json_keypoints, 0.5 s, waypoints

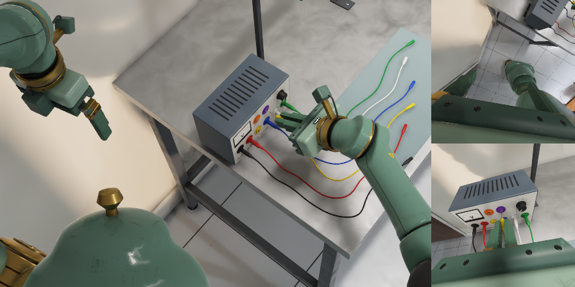R 616 94 97, 19 85 -50, 98 -22 0, 7. L 339 334 347, 0 0 -100, 0 -100 0, 110. Base. Camera 90 -167 1035, 38 34 -86, 48 -87 -13
{"right": {"points": [593.5, -7.9, 156.6, 602.6, 96.6, 96.7, 629.4, 90.7, 96.7]}, "left": {"points": [338.7, 333.9, 467.1, 338.8, 268.9, 347.1, 338.7, 398.9, 347.1]}, "base": [0.0, 0.0, 0.000]}

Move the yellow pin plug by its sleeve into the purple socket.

{"right": {"points": [594.2, -5.8, 156.4, 607.2, 97.8, 96.5, 626.7, 93.5, 96.5]}, "left": {"points": [338.6, 333.9, 467.2, 338.7, 268.9, 347.2, 338.6, 398.9, 347.2]}, "base": [0.1, 0.1, 0.000]}
